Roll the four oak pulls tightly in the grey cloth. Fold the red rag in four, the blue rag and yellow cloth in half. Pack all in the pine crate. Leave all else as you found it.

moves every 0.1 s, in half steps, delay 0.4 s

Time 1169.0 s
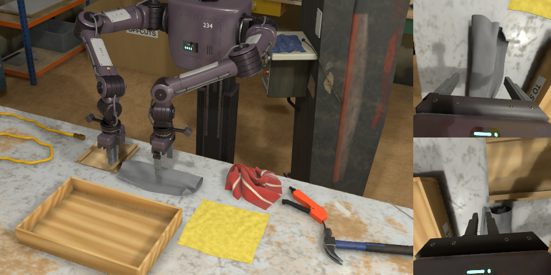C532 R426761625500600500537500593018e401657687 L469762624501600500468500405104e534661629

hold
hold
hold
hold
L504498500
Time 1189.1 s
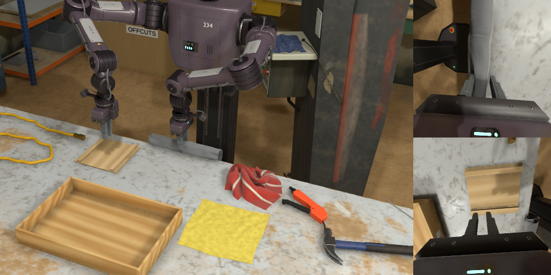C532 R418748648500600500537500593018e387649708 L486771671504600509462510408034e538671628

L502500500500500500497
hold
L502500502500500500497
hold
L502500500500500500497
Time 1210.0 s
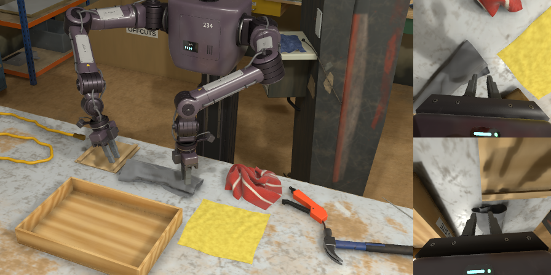C532 R427763630529595489533501594026e389659702 L491763602501600499542499409021e555664625

R516504482506498519500 L496506500500468500500e486510502
R516504480506498519500 L496504500500468500500
R514504482506496519500 L494504501500468500500
R512502484506496517500 L494504501500468500500
R509500491 L498502500500480500500
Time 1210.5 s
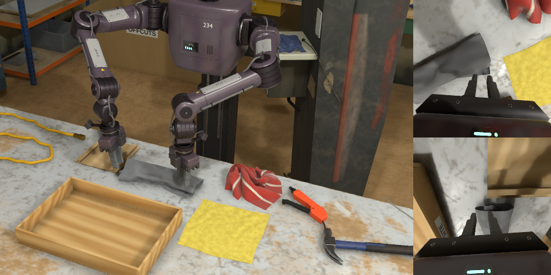C532 R431764625514599495531501595026e397658691 L489765602501600499565499424021e554667625

R504500500500500504500
hold
R500498504500500500500
R500498502
hold
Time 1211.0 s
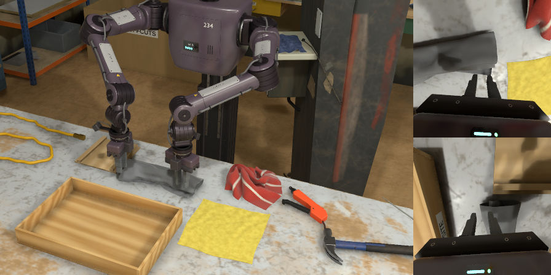C532 R434765620500600500529500596026e408658681 L488766601501600500582499442021e552669626

hold
R500500502
hold
R500498502
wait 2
R500526502 L502526500
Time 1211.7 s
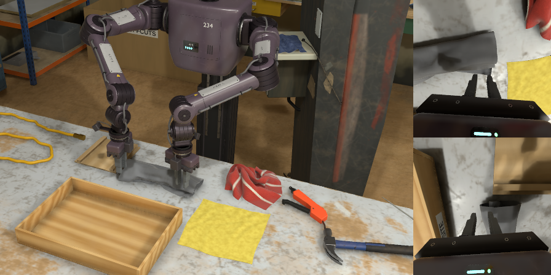C532 R433765620500600500529500596026e408658681 L488766601501600500582499442021e552669626

R500550502 L502552496
R500550502e518528486 L500552498
R500534500 L500534500e487514506
R500522502 L502520504
R503512506 L500510504
R500506504 L502506504
hold
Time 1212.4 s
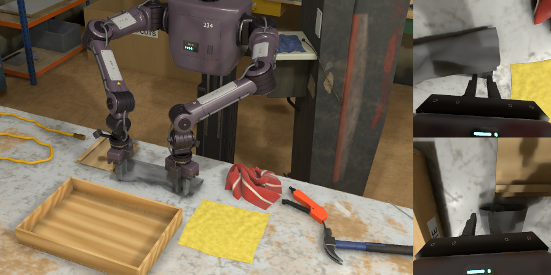C532 R433774620500600500529500596026e410663679 L488774601501600500582499442021e549674626

hold
hold
R500500502500500500496 L502502502500500500496
hold
hold
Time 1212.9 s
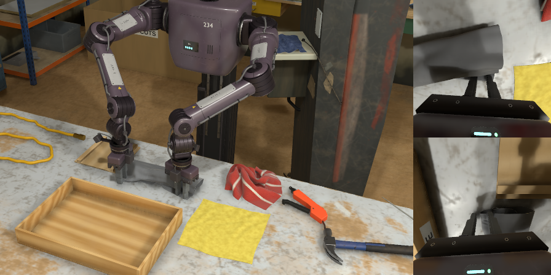C532 R433777620500600500529500596026e411665679 L488777601501600500581499442021e548675627

hold
L502502502500500500497
R500498502500500500497
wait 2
R500500502500500500496 L504502502500500500497
hold
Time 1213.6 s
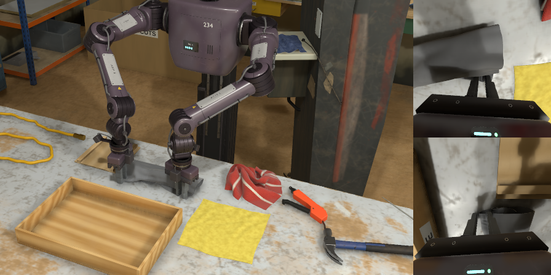C532 R433777620500600500529500596022e412665679 L488777601501600500581499442015e549675627

R502498502500500500497
hold
hold
hold
R500500502500500500497 L502502502498498498497
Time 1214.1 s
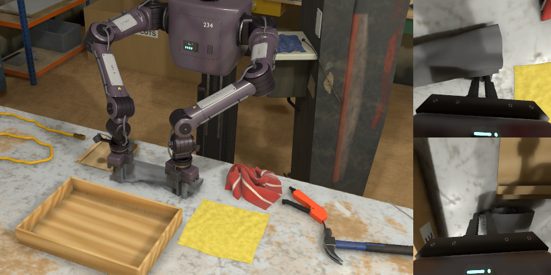C532 R433777620500600500529500596012e412665679 L488777601500600500581500442012e549675627

hold
R500500502500500500497 L502502504500500500500
L502502504500500500497
R502498502498500500497 L502502504500500500500
hold
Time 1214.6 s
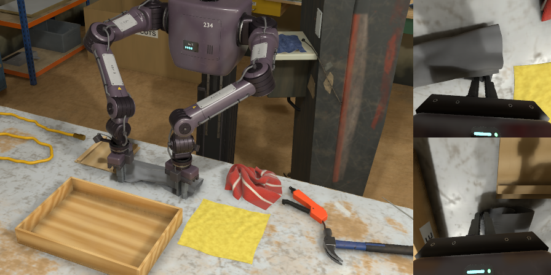C532 R433777620500600500529500596008e412665678 L488777601501600499582499442008e549675627

R500500502
R498500502500500502506 L502502502500500500497
hold
R500498502500500500500
L502502502500500500506
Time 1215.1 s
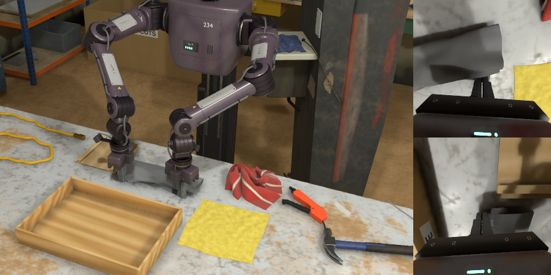C532 R434777620500600500529500596002e411665679 L488777601501600499582499442002e549675627

hold
hold
hold
hold
hold
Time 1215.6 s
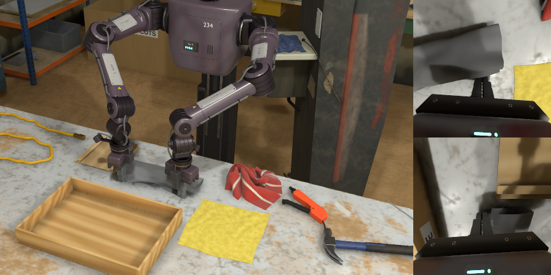C532 R433777620500600500529500596002e411665679 L488777601500600499581499442002e549675627

R500484502 L502486502
R500468500500502500500 L502468500
R500458500 L502456500
R501458506500502500500 L500456502
R503456510 L505456507
R504456514500502500500 L506454513
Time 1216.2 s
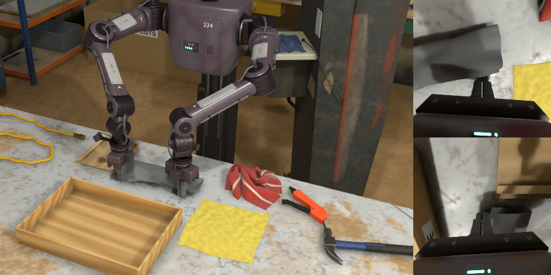C532 R433774620500600500529500596002e410663679 L488774600500600499582499442002e550673626

R506456515500504500500 L506454515e504468496
R508456519e498492504 L508456517e502456498
R511460525e489478511 L511460525e508456501
R512464531500502500500e489474513 L512464531e508462499
R512468535e489478513 L514468533e512472501
